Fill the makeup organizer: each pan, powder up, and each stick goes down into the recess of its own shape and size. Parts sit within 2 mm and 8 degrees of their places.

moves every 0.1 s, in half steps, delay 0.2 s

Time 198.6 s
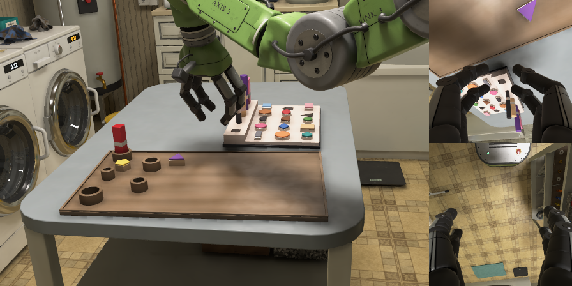C521 R640566445500600500406500533126t518426647i518574647m482574647r482426647e652521371 L495576487515596522416500555035t519525647i518474647m482475646r482526646e538532417

L454530472
L472524481498500503500
L488514488
hold
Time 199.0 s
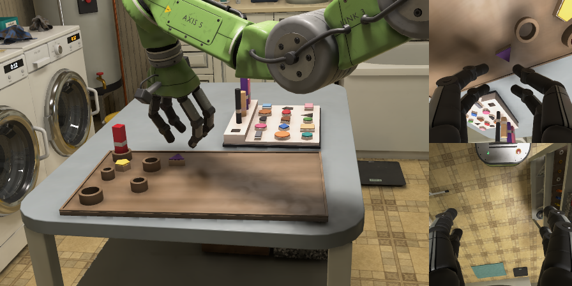C521 R640566445500600500406500533126t518426647i518574647m482574647r482426647e652521371 L482583479514597519418501557035t519525647i518474647m482475646r482526646e532533417

hold
hold
L501510498
L501520498
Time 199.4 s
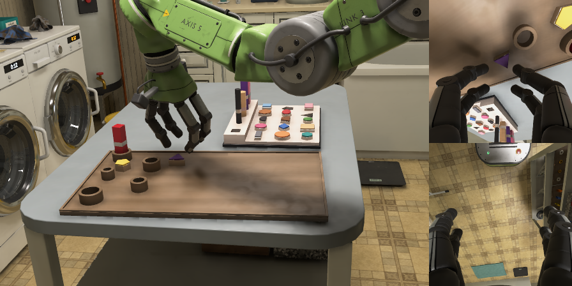C521 R640566445500600500406500533126t518426647i518574647m482574647r482426647e652521371 L481584478513597518418500557035t519525647i518474647m482475646r482526646e531533417

L501518498
L501510498
L502510497
L502510497
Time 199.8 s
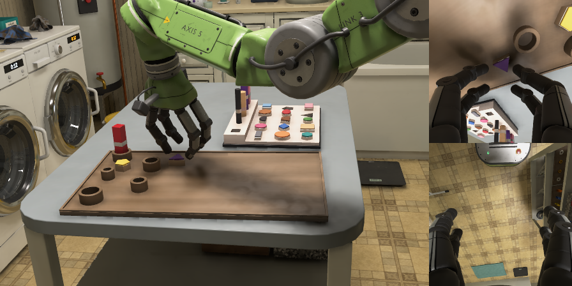C521 R640566445500600500406500533126t518426647i518574647m482574647r482426647e652521371 L481587479513597518418500557035t519525647i518474647m482475646r482526646e531534417

L501510498
L501506498
hold
hold
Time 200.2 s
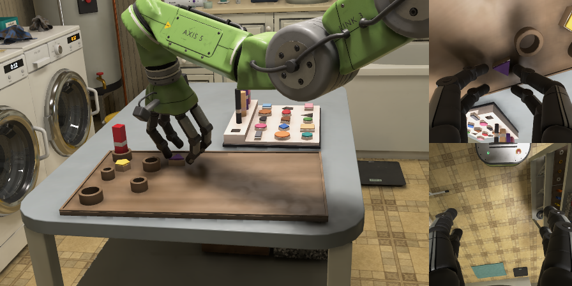C521 R640566445500600500406500533126t518426647i518574647m482574647r482426647e652521371 L481590479513597518418500557035t519525647i518474647m482475646r482526646e531535417

L501498498t500497500i500503500m500502500r500498500
Lt500492500i500509500m500508500r500492500
Lt500499500i500502500m500502500r500498500
Lt500497499i500505499m500505499r500495499
Lt500499500i500501500m500503500r500497500
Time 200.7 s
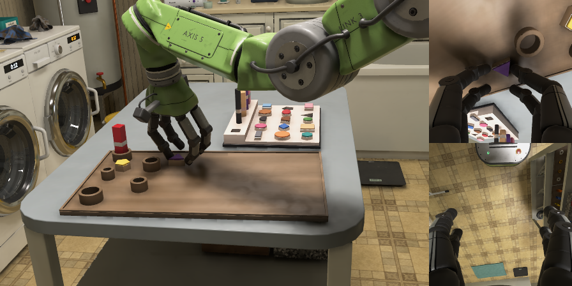C521 R640566445500600500406500533126t518426647i518574647m482574647r482426647e652521371 L481590479513597518418500557026t519521647i518479647m482479646r482522646e532535417

Lt500500501m500504500r500496500
Lt500501500m500503501r500496501
Lt500498499i500503499m500501500r500499500
L502496497t500495499i500506499m500503499r500497499
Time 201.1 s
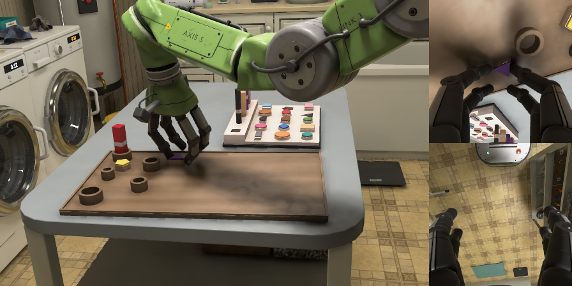C521 R640566445500600500406500533126t518426647i518574647m482574647r482426647e652521371 L481590479513597518418500557026t519521647i518479647m482482646r482518646e532535417

L505480499
L515460502
L544444512500504500500i500505498
L573438525500508500500
